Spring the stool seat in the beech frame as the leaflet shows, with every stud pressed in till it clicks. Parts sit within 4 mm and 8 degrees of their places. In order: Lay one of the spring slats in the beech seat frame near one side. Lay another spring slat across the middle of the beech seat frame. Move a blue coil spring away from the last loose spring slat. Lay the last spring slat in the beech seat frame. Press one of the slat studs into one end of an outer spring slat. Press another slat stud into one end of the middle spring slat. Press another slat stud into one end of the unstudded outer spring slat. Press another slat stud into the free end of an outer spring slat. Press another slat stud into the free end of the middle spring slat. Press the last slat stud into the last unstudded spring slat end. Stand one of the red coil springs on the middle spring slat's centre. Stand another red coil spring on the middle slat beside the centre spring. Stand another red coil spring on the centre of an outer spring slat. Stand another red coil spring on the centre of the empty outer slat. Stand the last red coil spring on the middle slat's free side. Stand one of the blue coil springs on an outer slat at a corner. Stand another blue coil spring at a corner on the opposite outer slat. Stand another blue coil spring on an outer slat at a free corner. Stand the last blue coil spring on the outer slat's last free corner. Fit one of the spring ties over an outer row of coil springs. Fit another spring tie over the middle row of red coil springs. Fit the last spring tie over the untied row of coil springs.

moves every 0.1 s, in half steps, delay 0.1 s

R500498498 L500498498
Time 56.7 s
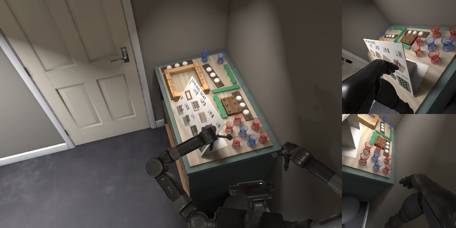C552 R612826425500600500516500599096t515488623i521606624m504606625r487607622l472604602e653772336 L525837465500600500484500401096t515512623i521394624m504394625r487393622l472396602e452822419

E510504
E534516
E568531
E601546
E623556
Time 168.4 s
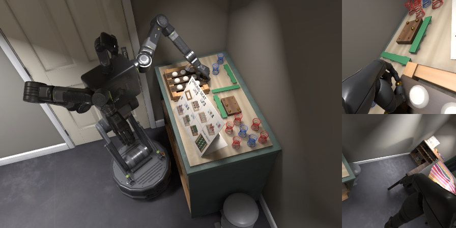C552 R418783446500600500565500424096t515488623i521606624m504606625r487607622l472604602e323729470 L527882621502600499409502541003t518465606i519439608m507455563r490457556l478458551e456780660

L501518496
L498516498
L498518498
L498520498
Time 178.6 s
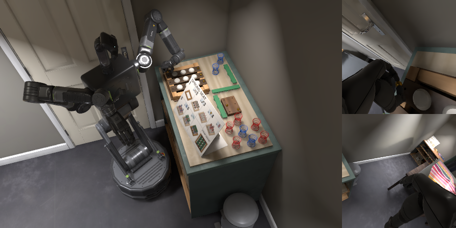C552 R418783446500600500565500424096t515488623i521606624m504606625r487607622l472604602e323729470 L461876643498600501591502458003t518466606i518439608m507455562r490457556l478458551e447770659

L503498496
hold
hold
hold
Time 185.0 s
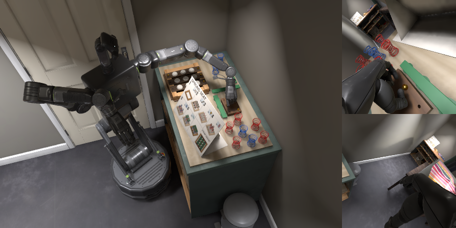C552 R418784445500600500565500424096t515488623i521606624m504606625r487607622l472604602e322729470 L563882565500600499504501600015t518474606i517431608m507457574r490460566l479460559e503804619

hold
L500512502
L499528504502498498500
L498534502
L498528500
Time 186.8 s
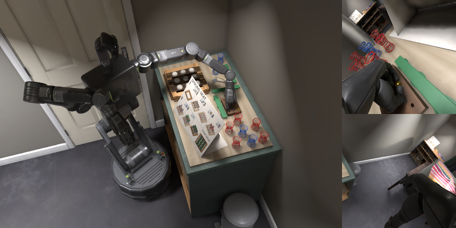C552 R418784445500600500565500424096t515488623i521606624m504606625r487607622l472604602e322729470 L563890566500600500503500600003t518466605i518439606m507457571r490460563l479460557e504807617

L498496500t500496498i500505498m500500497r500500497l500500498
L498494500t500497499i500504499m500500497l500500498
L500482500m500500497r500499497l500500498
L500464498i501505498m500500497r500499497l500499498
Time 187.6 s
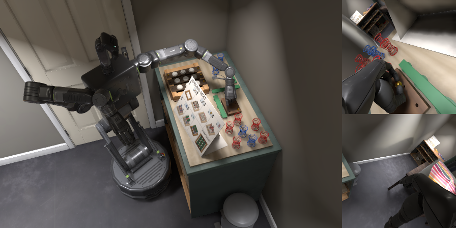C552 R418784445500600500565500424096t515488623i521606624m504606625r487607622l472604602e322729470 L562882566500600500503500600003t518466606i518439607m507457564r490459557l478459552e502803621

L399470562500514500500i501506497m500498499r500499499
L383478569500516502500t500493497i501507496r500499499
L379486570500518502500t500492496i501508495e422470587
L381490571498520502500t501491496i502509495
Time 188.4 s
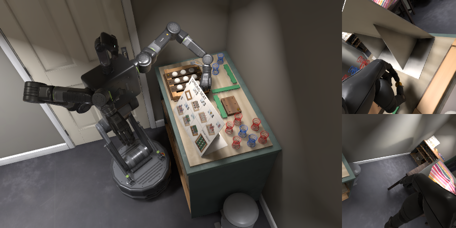C552 R418783446500600500565500424096t515488623i521606624m504606625r487607622l472604602e322729470 L521873591501600499525500597004t518466606i518440608m507455562r490458556l478458551e473790653

L383492571499520504500
L383492571500520502500
L381492571500520502500
L381492571500520502500
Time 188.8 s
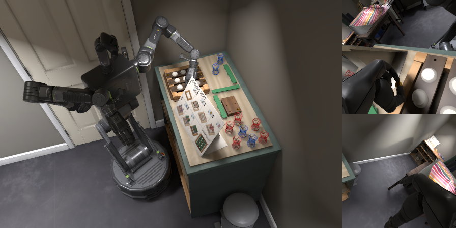C552 R418783446500600500565500424096t515488623i521606624m504606625r487607622l472604602e323729470 L497872606501600499538501592004t518466606i518440608m507455562r490458556l478458551e454784661

L387496568502518502500
L397504562502514502500
L415514551500512502500e446468496
L438526535500510502500e483468493
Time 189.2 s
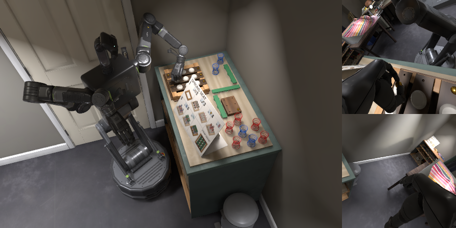C552 R417783446500600500565500424096t515488623i521606624m504606625r487607622l472604602e323729470 L474871619500600499549501587004t518466606i518440608m507455562r490458556l478458551e434778664

L463524521t500490495i502510494r499499500e507476493
L486514508t500494497i501507496
Lt500495498i501506497r500499499
hold
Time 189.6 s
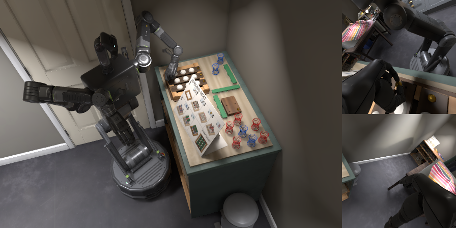C552 R418783446500600500565500424096t515488623i521606624m504606625r487607622l472604602e323729470 L466875625499600498553502585004t518466606i518439608m507455562r490457556l478458551e432774663

hold
L498504498t500494497i501507496e509498498
L498512498500500502500t501491496i502509495m500500501r500500501e519498497
L498518498i502510495e523498498
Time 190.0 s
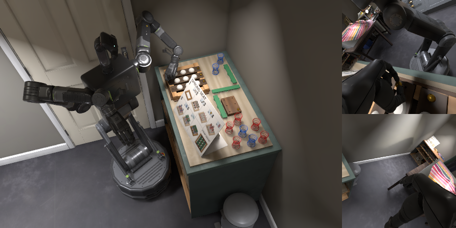C552 R418783446500600500565500424096t515488623i521606624m504606625r487607622l472604602e323729470 L466876625499600499553502585004t518466606i518440608m507455562r490457555l478458551e432774663

L501518496e523500498
L501520496t501490495
L500522498
L498520498
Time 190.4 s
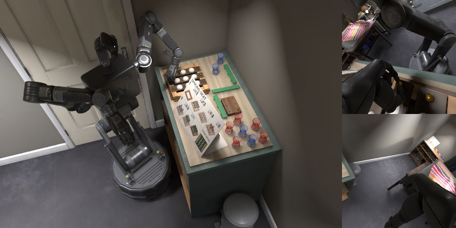C552 R418783446500600500565500424096t515488623i521606624m504606625r487607622l472604602e323729470 L466880625498600498552502585004t518466606i518440608m507455563r490457556l478458551e437774662

L498520498
L498518498
L498516498t501489495i502511494m500500499r500500499
L498516498t501487494i502512493
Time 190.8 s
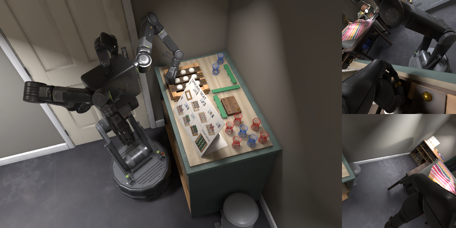C552 R418783446500600500565500424096t515488623i521606624m504606625r487607622l472604602e323729470 L466884625498600498552502585004t518466606i518440607m507455563r490457556l478458551e439777663

L498516498t502484493i503514492
Lt502482491i503516492
Lt502480490i503517491
Lt503478489i504519490
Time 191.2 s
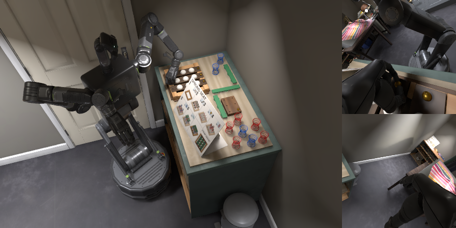C552 R417784445500600500565500424096t515488623i521606624m504606625r487607622l472604602e323729470 L466885625499600498552502585004t518467605i518440606m507455562r490457556l478458551e439777663

hold
hold
L498506498t502489495i502511495
L498500498t501500500i501501500
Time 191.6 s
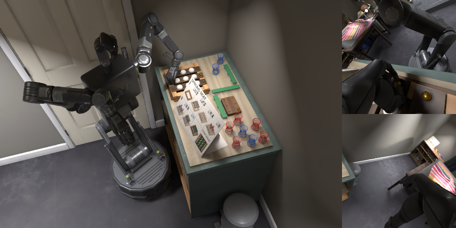C552 R417783445500600500565500424096t515488623i521606624m504606625r487607622l472604602e323729470 L466885625499600498552502585004t517467605i518440606m507455562r490457556l478458551e439777663

L498500498t501501500i501499500
L498496498t501502500i501498500
L498488498t500503501i500497500
L501476496t500504502i500497500
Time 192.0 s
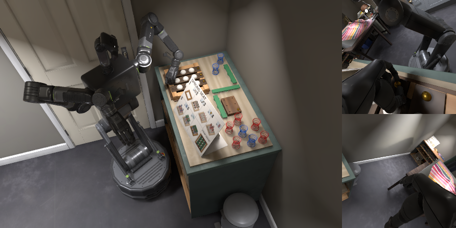C552 R418783446500600500565500424096t515488623i521606624m504606625r487607622l472604602e323729470 L465885625498600498553502585007t518468605i519438607m507455562r490457556l478458551e439777663

L508464491500498500500t499505500i499495500m500501504r500502504l501502502
L519458483500492500500t499504500m500501506l501502503
L549462467500484500500t499503500i498496501r500502507l501502506
L579472450502478500500m499500506
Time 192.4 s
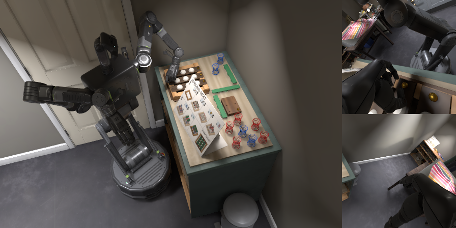C552 R418783446500600500565500424096t515488623i521606624m504606625r487607622l472604602e323729470 L468878623499600498550502587014t517474606i518433607m507456567r490459559l479460554e437774662

L602484436502472500500m499500505l500501503e564512494
L611492430500468498500m500501505r500500502l500500502e573514490
L614498428500466498500r500500502l500500502e574522488
L613502430500464498500e574526484
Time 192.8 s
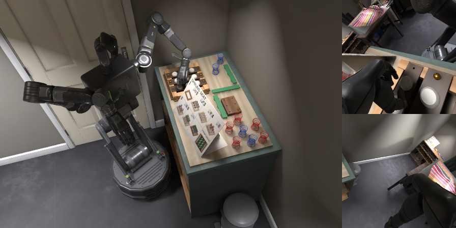C552 R418783446500600500565500424096t515488623i521606624m504606625r487607622l472604602e323729470 L488875611499600499532502595015t517474606i517431608m506456573r490459564l479461558e448776661

L614502428500460498500r500500502
L612502428500458498500
L612502428500458498500
L614504428500458498500
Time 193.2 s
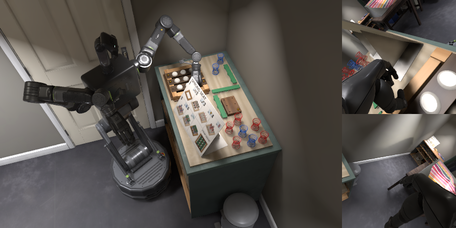C552 R418783446500600500565500424096t515488623i521606624m504606625r487607622l472604602e323729470 L510876597499600499506501600015t517474606i517431608m506457574r490459566l479461559e463781657

L616504428502458498500
L616504428502458498500
L614504428500458498500
L611504430500458498500
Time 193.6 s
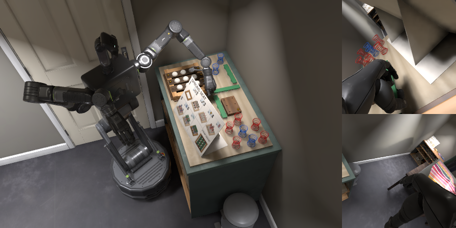C552 R418783446500600500565500424096t515488623i521606624m504606625r487607622l472604602e323729470 L533877584499600499478500597015t517474606i517431608m506457574r490459566l479461559e479786649

L611504432502460498500
L611504432502462498500
L611504430502464498500
L611506432501466496500
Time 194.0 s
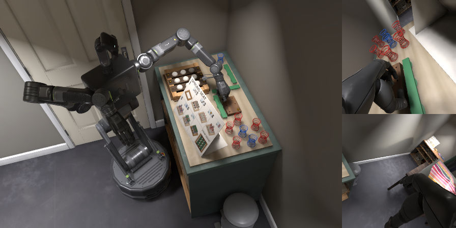C552 R418783446500600500565500424096t515488623i521606624m504606625r487607622l472604602e322729470 L552878572498600500455500590015t517474606i517431608m506457574r490459566l479461559e491794638

L604508436501468496500
L592510444503474496500
L574514455502480498500
L553516467502484498500
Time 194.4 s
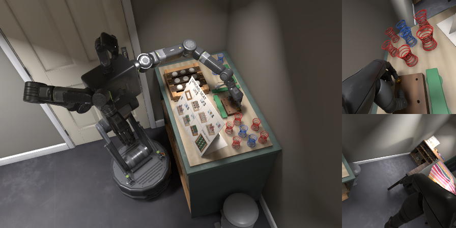C552 R418784445500600500565500424096t515488623i521606624m504606625r487607622l472604602e322729470 L575880558499600500436500577015t517474606i517431608m506457574r490459566l479461559e501806623

L529510485
L511502494
hold
hold
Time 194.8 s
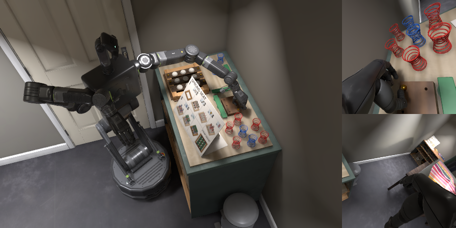C552 R418784445500600500565500424096t515488623i521606624m504606625r487607622l472604602e322729470 L580882555499600500432499573015t517474606i517431608m506457574r490459566l479461559e504811615

hold
hold
L497514504500498498500
L498528508
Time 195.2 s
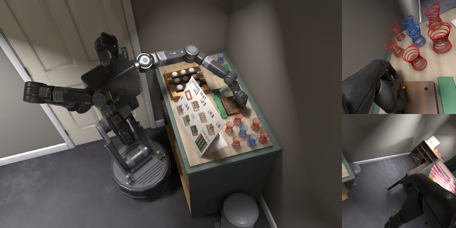C552 R418784445500600500565500424096t515488623i521606624m504606625r487607622l472604602e322729470 L580882555500600500432500573015t517474606i517431608m506457574r490459566l479461559e504811615

L497534506
L500526502
L498520500
L498512498
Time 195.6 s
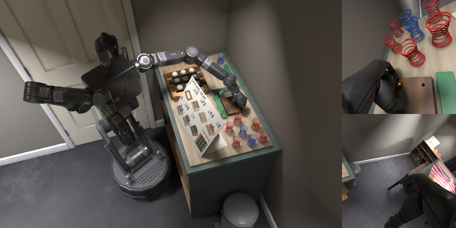C552 R418784445500600500565500424096t515488623i521606624m504606625r487607622l472604602e322729470 L580888556500600500432500573015t517474606i517431608m506457574r490459566l479461559e504813615

hold
hold
L498500500
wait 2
Lt501495500i501505501
Lt501489500i501510501
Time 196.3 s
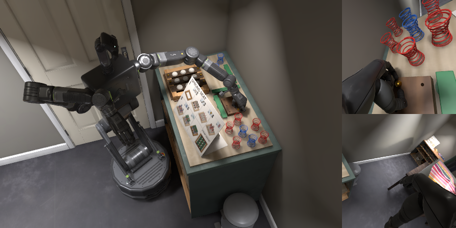C552 R418784445500600500565500424096t515488623i521606624m504606625r487607622l472604602e322729470 L580890556500600500432500573015t517474606i517432607m506457574r490459566l479461559e504814614

Lt500498499i500502499r500500499
Lt501494497i501504497m500500498r500500497l500500498
Lt501491495i501507495m500500497l501500497
Li501509496m500500497r500500497
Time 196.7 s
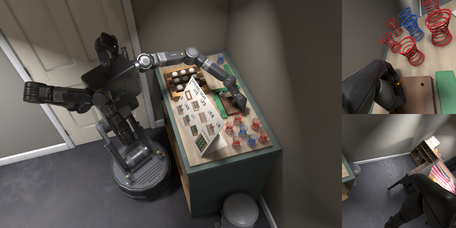C552 R418784445500600500565500424096t515488623i521606624m504606625r487607622l472604602e322729470 L580890556500600500432500573006t517468605i518437606m507457573r490459565l479461559e504814614

L498494498i501508497m500500497r500500497l501499497
L498490500t501492497i502509497m500500497
L498480500t501491496i502510496m500500497r500500497l500500498
L498464500m500500497r500500497l500500498
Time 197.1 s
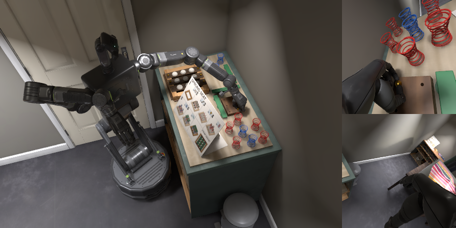C552 R418784445500600500565500424096t515488623i521606624m504606625r487607622l472604602e322729470 L580890556500600500432500573003t518465605i518438606m507457569r491459561l479460555e504814614

L494450501500502500500t501490496i502511495m500500497l500500498
L487442504500504500500m500500497r499499497l500499498
L460448517500512500500
L427458533500522500500t501490495m500499498l500499499
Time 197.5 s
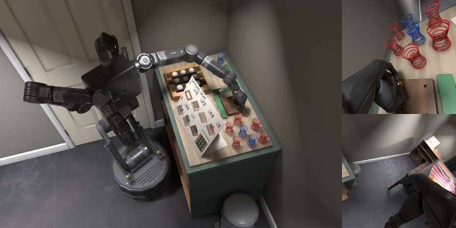C552 R418784445500600500565500424096t515488623i521606624m504606625r487607622l472604602e322729470 L579882556500600500432500574002t518465606i519439607m507457565r490459558l479460553e503810617

L397472549500530500500
L382480555498534500500m500499498r500499499l500499499
L375486555498538502500
L375488555500540502500e445436565
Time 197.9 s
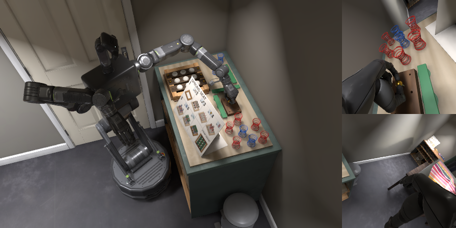C552 R418784445500600500565500424096t515488623i521606624m504606625r487607622l472604602e322729470 L562876565501600500447501585003t518465606i520439608m507455563r490459557l478459551e495799633

L378490554500542502500
L380492554500544502500
L379494556500548502500
L379492556500548502500
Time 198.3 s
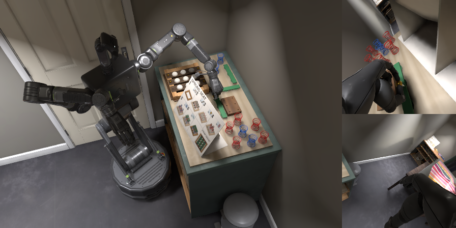C552 R418783445500600500565500424096t515488623i521606624m504606625r487607622l472604602e322729470 L538874576501600500472501596003t518465606i520439608m507455562r490458556l478458551e484787645

L377492556500548502500
L375492556500548502500
L376492554500546502500
L378492554500544502500
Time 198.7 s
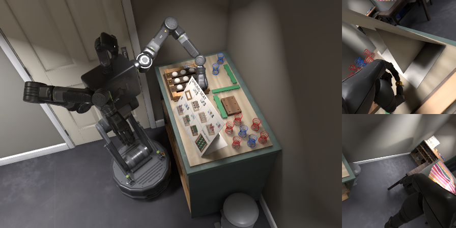C552 R418783446500600500565500424096t515488623i521606624m504606625r487607622l472604602e322729470 L514872587501600499504501600003t518465606i520439608m507455562r490458556l478458551e470781653

L380494554500544502500
L379496556500542502500
L384500553500538502500
L393506549500532502500
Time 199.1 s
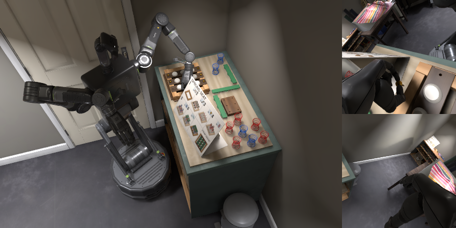C552 R418783446500600500565500424096t515488623i521606624m504606625r487607622l472604602e323729470 L490871598501600499533501594003t518465606i520439608m507455562r490458556l478458551e455776659

L411514538500528502500
L438524527500520502500
L462524515502514502500
L484514507t502491496i501511494r500499499
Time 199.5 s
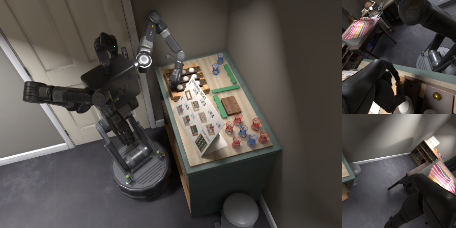C552 R417783446500600500565500424096t515488623i521606624m504606625r487607622l472604602e323729470 L472874606500600498550502586003t518465606i520439608m507455562r490458556l478458551e445773661

hold
hold
hold
hold
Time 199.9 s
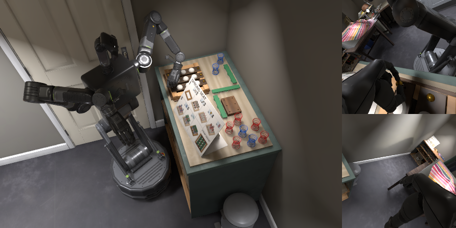C552 R418783446500600500565500424096t515488623i521606624m504606625r487607622l472604602e323729470 L470876608499600498553502585003t519465606i520439608m507455562r490457556l478458551e445774661

hold
hold
L503500496
hold
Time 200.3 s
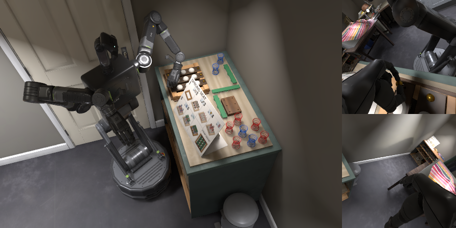C552 R418783446500600500565500424096t515488623i521606624m504606625r487607622l472604602e323729470 L470876608499600499553502585003t519465606i520439608m507455562r490457556l478458551e445774661

L501498496
hold
hold
L503502496t502488494i501513491
L505504495t502482490i502518487m500500501
